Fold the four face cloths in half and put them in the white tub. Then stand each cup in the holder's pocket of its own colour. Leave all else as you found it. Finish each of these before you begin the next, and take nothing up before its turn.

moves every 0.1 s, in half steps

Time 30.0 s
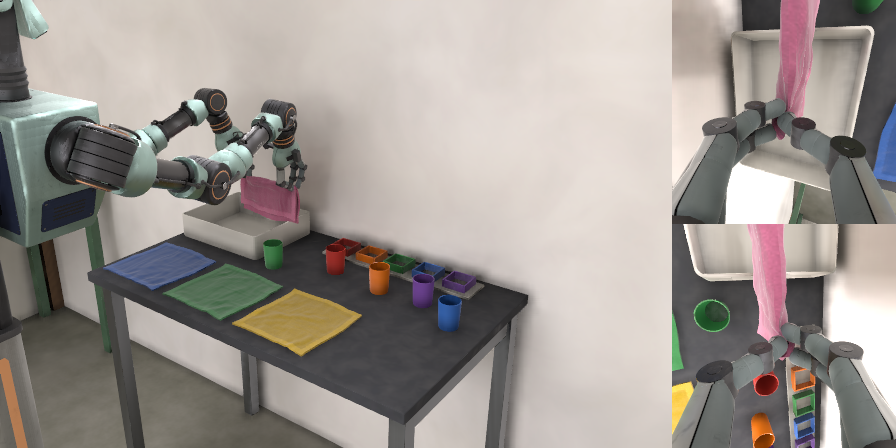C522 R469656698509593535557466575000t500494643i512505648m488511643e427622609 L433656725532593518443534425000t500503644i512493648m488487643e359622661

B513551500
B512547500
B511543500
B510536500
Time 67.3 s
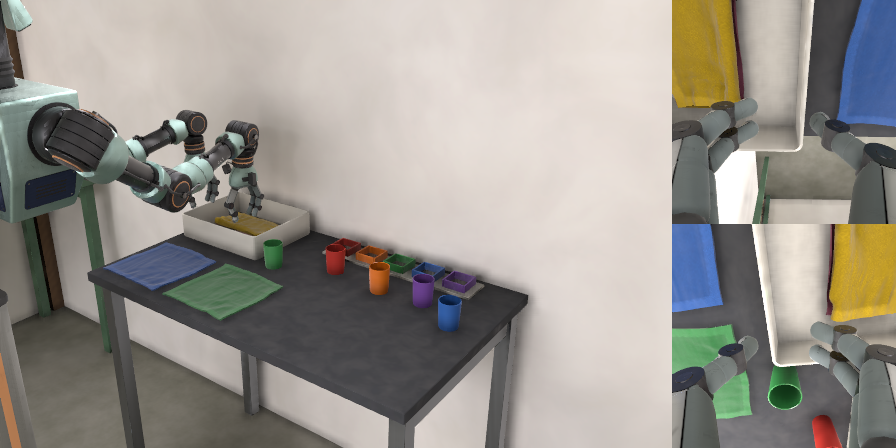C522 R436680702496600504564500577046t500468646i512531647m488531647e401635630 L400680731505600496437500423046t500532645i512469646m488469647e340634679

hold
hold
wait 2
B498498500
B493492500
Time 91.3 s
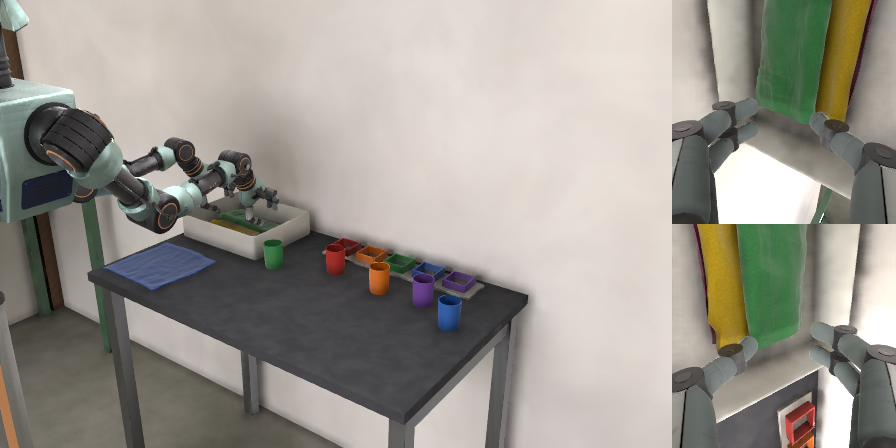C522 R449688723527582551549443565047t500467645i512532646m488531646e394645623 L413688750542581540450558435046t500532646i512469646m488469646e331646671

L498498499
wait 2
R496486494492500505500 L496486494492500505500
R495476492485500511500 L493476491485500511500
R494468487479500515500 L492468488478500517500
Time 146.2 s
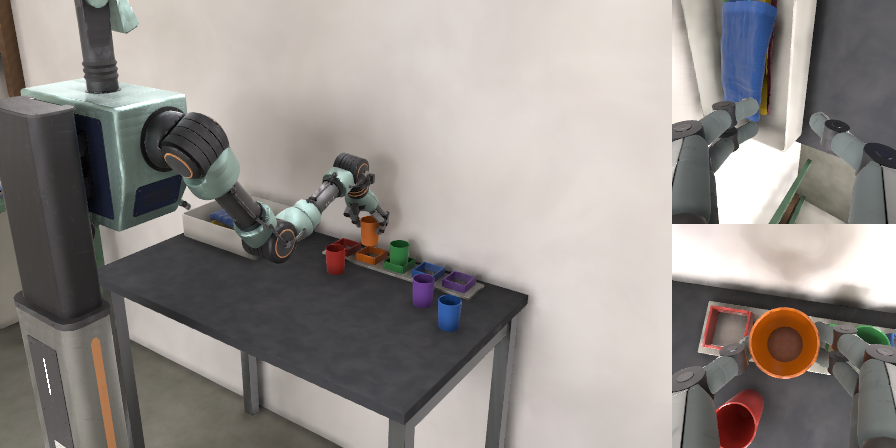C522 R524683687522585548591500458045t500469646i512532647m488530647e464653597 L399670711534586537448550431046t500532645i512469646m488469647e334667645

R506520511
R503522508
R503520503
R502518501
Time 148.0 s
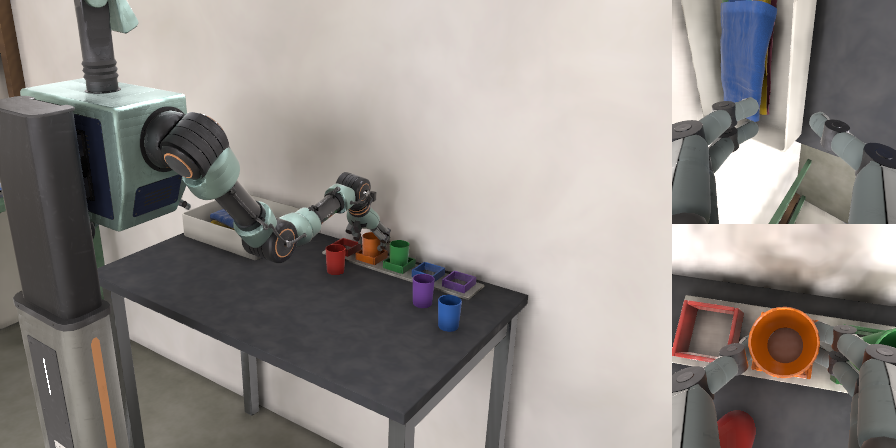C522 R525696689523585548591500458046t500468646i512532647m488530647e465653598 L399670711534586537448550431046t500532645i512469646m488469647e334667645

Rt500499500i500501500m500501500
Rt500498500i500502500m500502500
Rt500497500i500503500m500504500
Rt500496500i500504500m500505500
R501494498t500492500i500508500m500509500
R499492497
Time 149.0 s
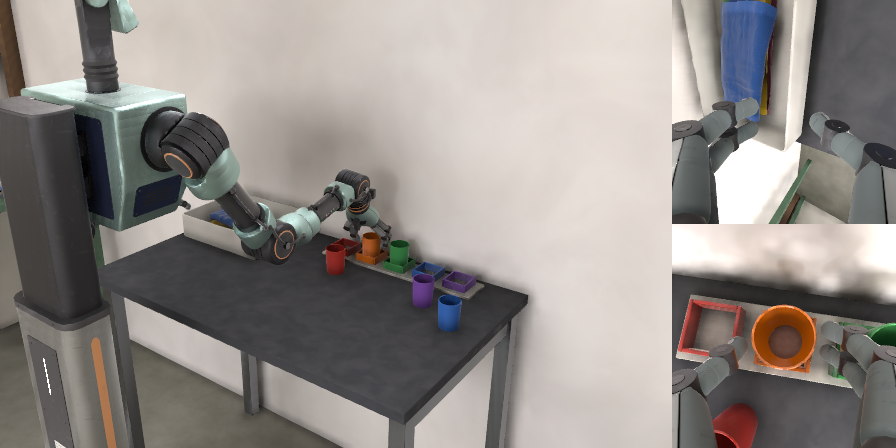C522 R525693688523585548591500458065t500458646i512541647m488541647e464653597 L399670711534586537448550431046t500532645i512469646m488469647e334667645

R490464477
R489460474
R493472484
R496488494
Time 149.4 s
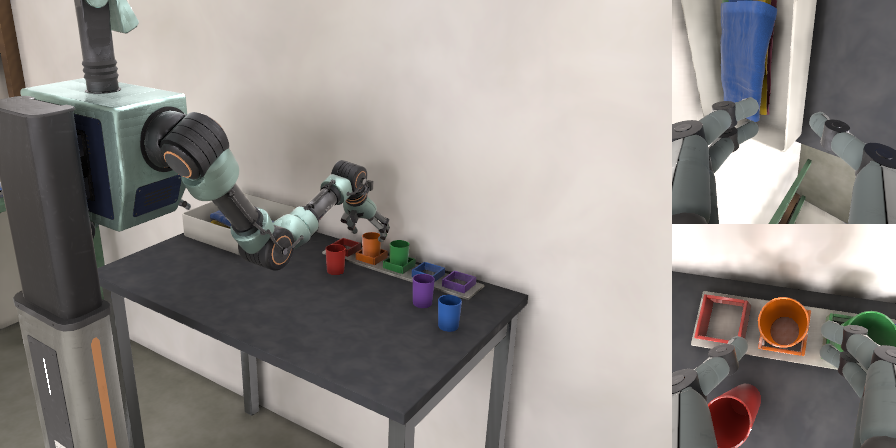C522 R523686684523585548591500458065t500458646i512541647m488541647e463655594 L399670711534586537448550431046t500532645i512469646m488469647e334667645

hold
hold
hold
R493468484t500496500i500504500m500504500
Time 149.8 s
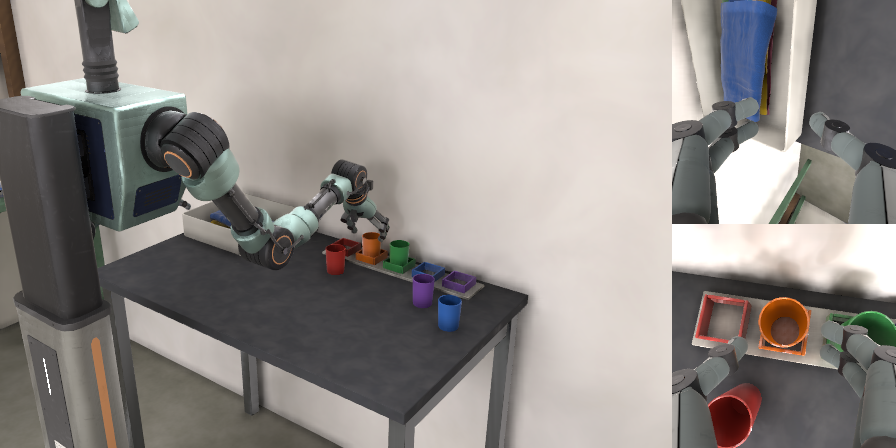C522 R523686684523585548591500458065t500458646i512541647m488541647e463655594 L399670711534586537448550431046t500532645i512469646m488469647e334667645

R484442470500498500500t500495500i500505500m500505500
R472454466500488500500
R464482467500476500500
R457498468500470500500
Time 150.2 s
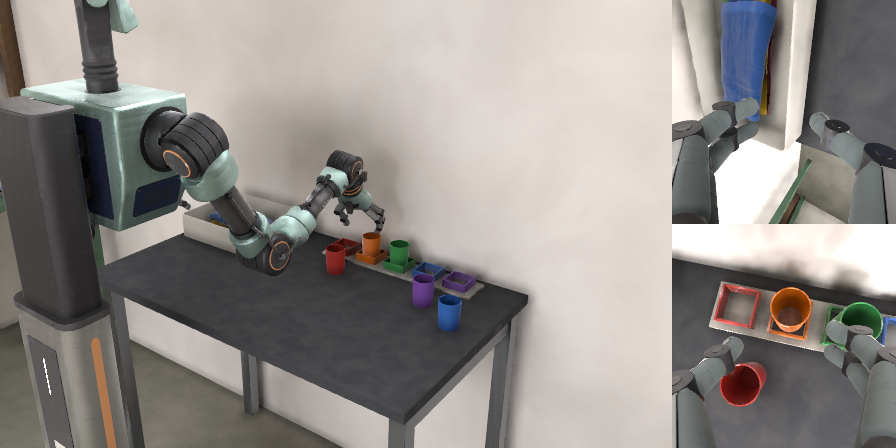C522 R517678678519585550594500465074t500454646i512545647m488545647e462658590 L399670711534586537448550431046t500532645i512469646m488469647e334667645

R453500467500468500500
R454502463499468502500
R457504462499470502500
R461510462500472500500
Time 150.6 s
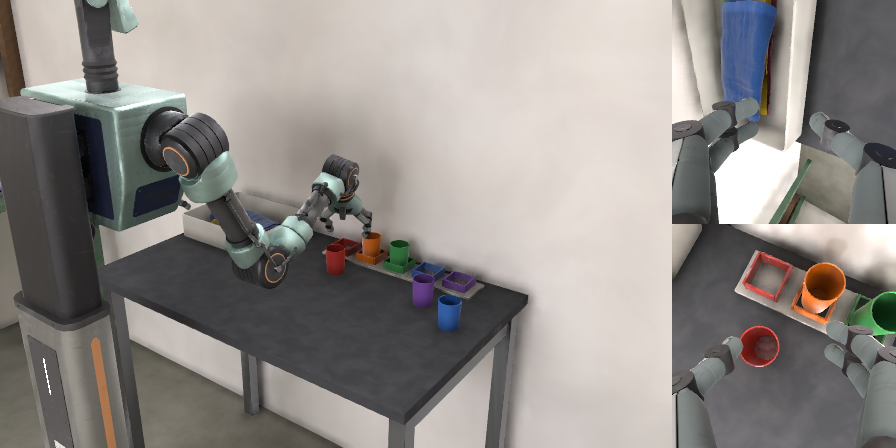C522 R508679671507585552599500487075t500453646i512545647m488545647e460662582 L399670711534586537448550431046t500532645i512469646m488469647e334667645

R465516463500472500500
R472516468500476500500
R479512477500484500500
R488508487
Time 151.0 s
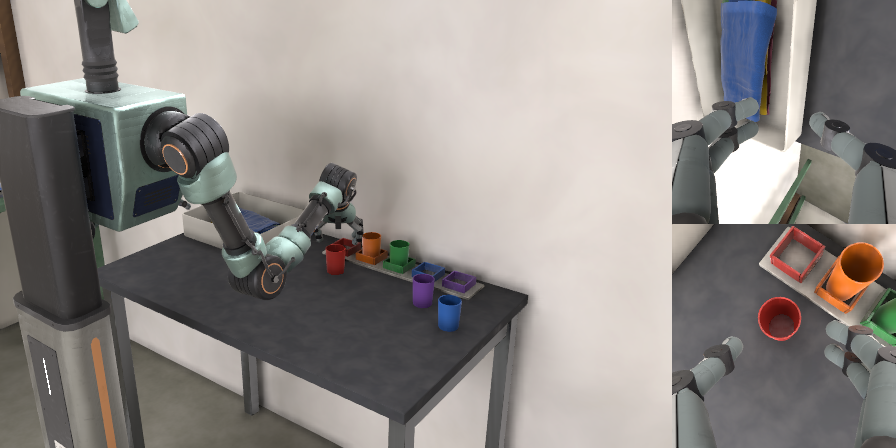C522 R502682664498585553600499504075t500453646i512545647m488545647e459664575 L399670711534586537448550431046t500532645i512469646m488469647e334667645

R496502494499498502500
hold
hold
hold
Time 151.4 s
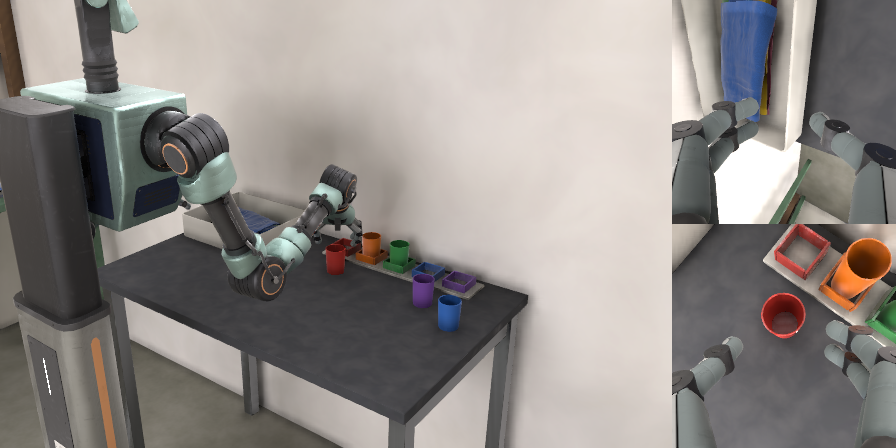C522 R501682664497585552600500505075t500453646i512545647m488545647e460664574 L399670711534586537448550431046t500532645i512469646m488469647e334667645

hold
hold
R501498498
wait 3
R498508506
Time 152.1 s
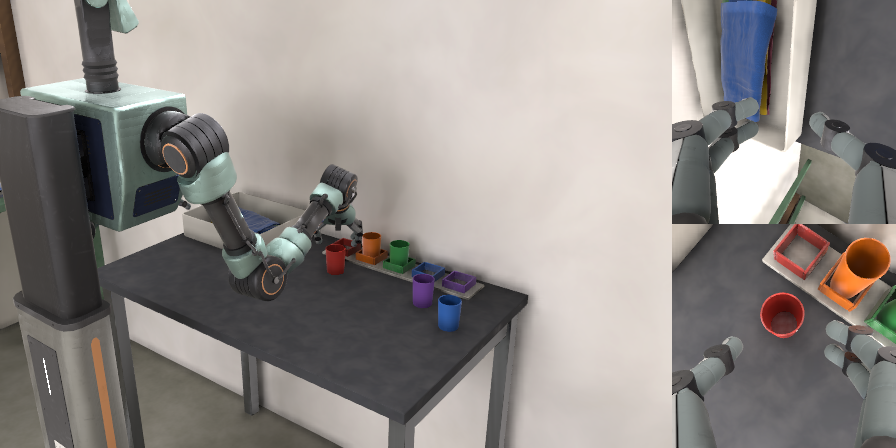C522 R501683664497585552600500505075t500453646i512545647m488545647e460664574 L399670711534586537448550431046t500532645i512469646m488469647e334667645

R498520512
R497530518
R497534520
R498534521
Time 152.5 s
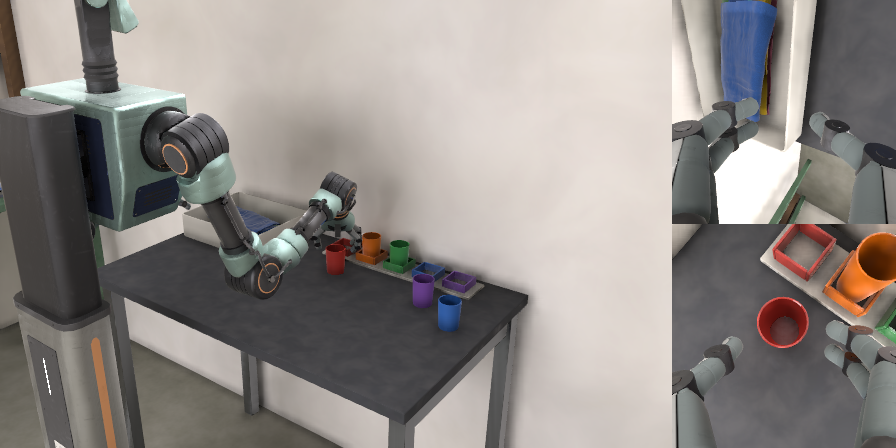C522 R501690668497585552600500505075t500453646i512545647m488545647e457664576 L399670711534586537448550431046t500532645i512469646m488469647e334667645

R498536521
R497530518
R499526515
R498518512
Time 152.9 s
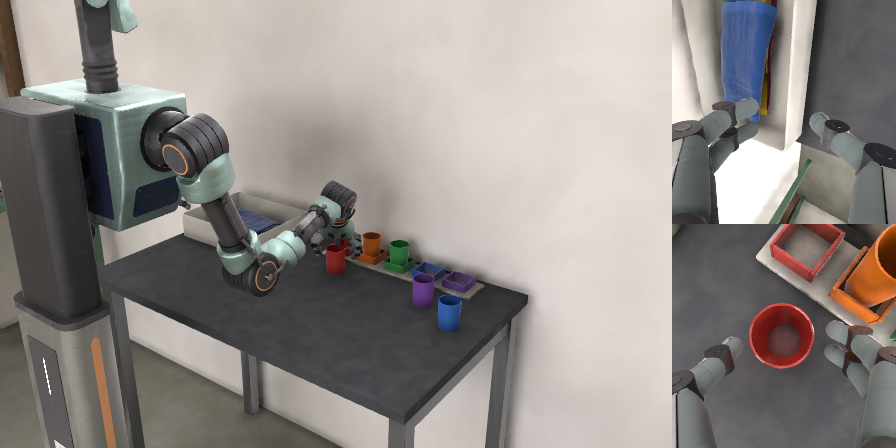C522 R501696672497585552600500505075t500453646i512545647m488545647e456664579 L399670711534586537448550431046t500532645i512469646m488469647e334667645

R496514509
R499506504
hold
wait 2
Rt500505500i500495500m500495500
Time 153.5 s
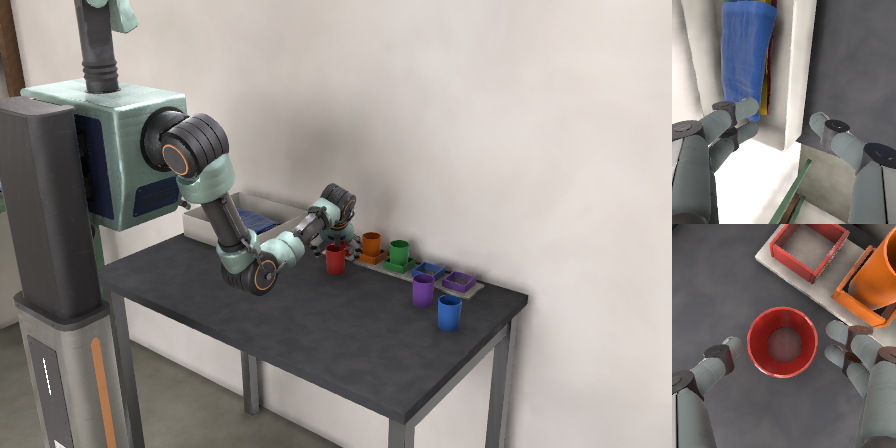C522 R501698673497585552600500505075t500454646i512545647m488545647e455664580 L399670711534586537448550431046t500532645i512469646m488469647e334667645

hold
Rm500495500
Rt500504500i500495500m500495500
Rt500505500i500495500m500495500
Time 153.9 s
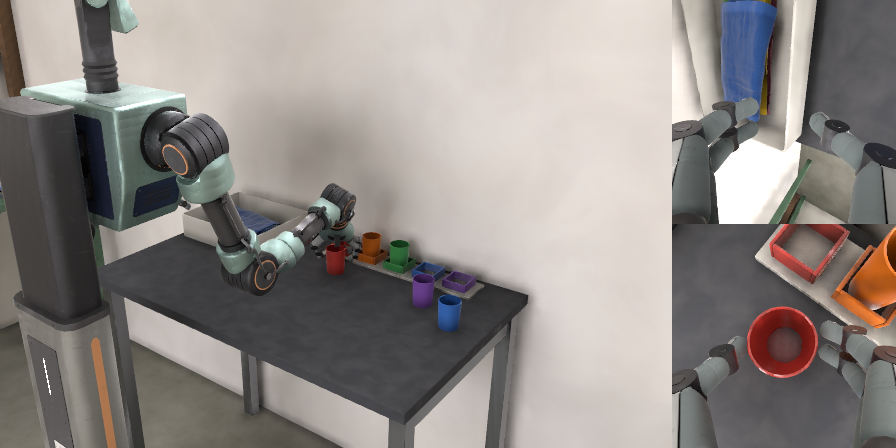C522 R501698673497585552600500505063t500459646i512539647m488539647e455664580 L399670711534586537448550431046t500532645i512469646m488469647e334667645

Ri500495500m500495500
Rt500505500i500495500m500495500
Rt500505500i500495500m500495500
Rt500505500i500495500m500495500
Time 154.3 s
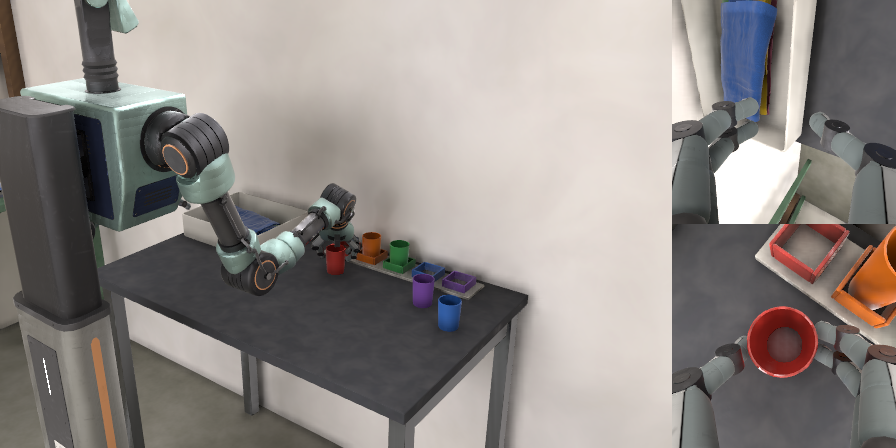C522 R501698673497585552600500505051t500465646i512533647m488533647e455664580 L399670711534586537448550431046t500532645i512469646m488469647e334667645

Rt500506500i500494500m500495500
Rt500506500i500494500m500495500
Rt500500499i500499500m500494500
Rt500503499i500497499m500498499
Rt500507498i500495498m500496499
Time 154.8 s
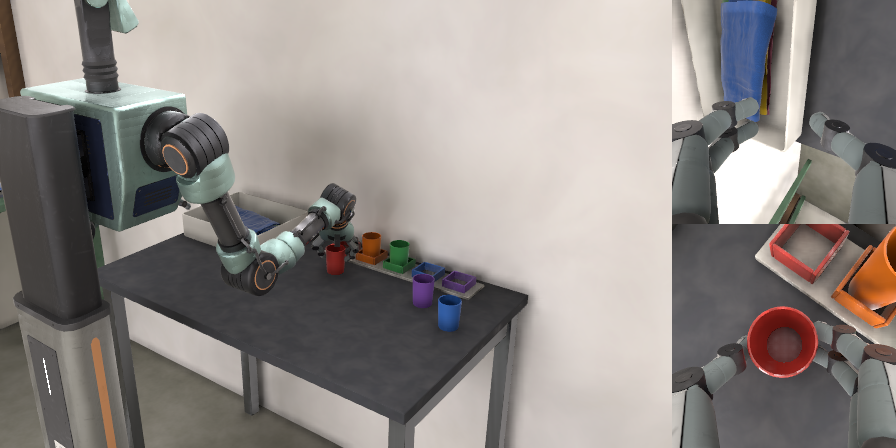C522 R501698673497585552600500505047t500466646i512531647m488529647e455664580 L399670711534586537448550431046t500532645i512469646m488469647e334667645

Rt500512497i500493498m500495498
Rt500511498m500494499
Ri500493499
Ri500492499
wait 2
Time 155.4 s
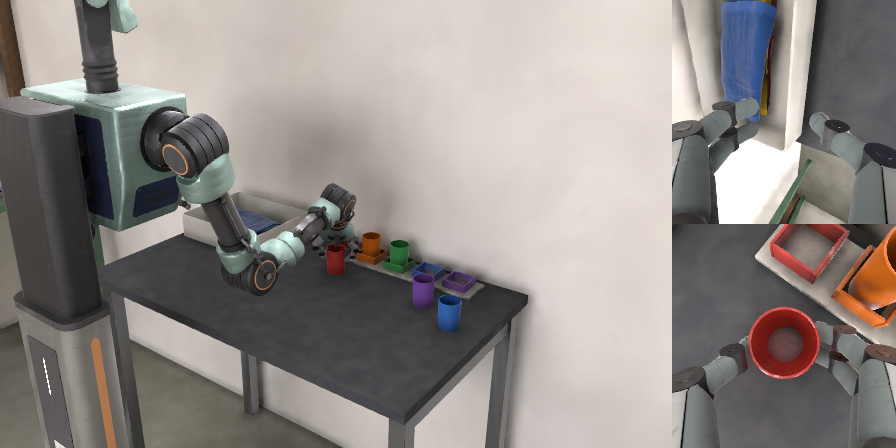C522 R501698673497585552600500505045t500469645i512531647m488530647e455664580 L399670711534586537448550431046t500532645i512469646m488469647e334667645

R500486500
R498474499500498500500
R497464501
R499460504502496501500
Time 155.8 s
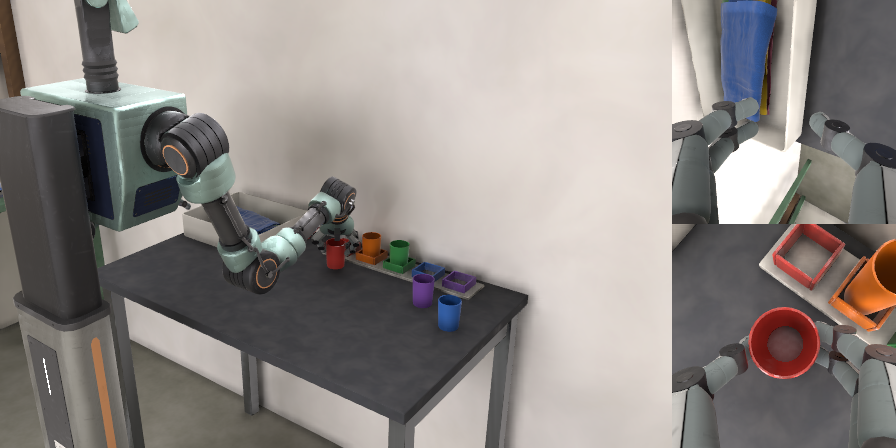C522 R501692673497585552600500506045t500469645i512531647m488530647e456663581 L399670711534586537448550431046t500532645i512469646m488469647e334667645

R499456513502494501500
R500456523500492500500
R501460541500490500500
R503466555500488500500
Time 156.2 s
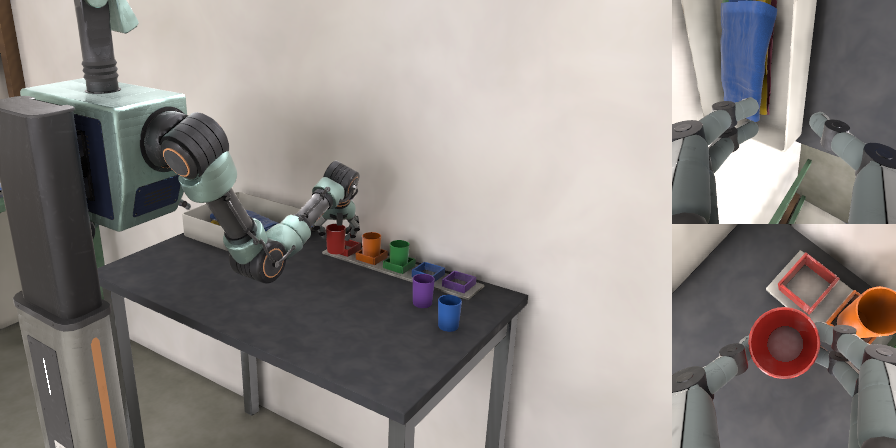C522 R501684680493585552599501512045t500469645i512531647m488530647e459660588 L399670711534586537448550431046t500532645i512469646m488469647e334667645

R506476558500488500500
R511484560501488498500
R514494557501486498500
R517498556500484500500
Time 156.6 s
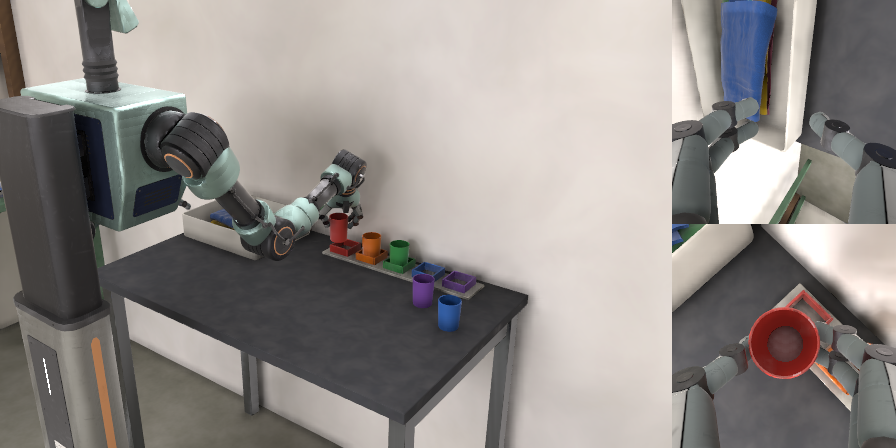C522 R503682693488585551597500522045t500469645i512531647m488530647e464652599 L399670711534586537448550431046t500532645i512469646m488469647e334667645

R518500548500486500500
R517504539502488501500
R513512527503492499500
R511516517501496498500
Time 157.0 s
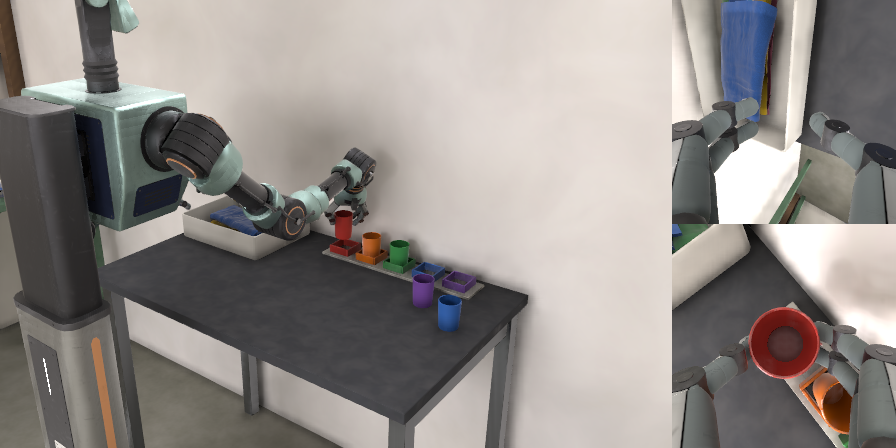C522 R507684701484585550595500530045t500469645i512531647m488530647e469643607 L399670711534586537448550431046t500532645i512469646m488469647e334667645

R506520511
R505518508
R503520503
R502516501
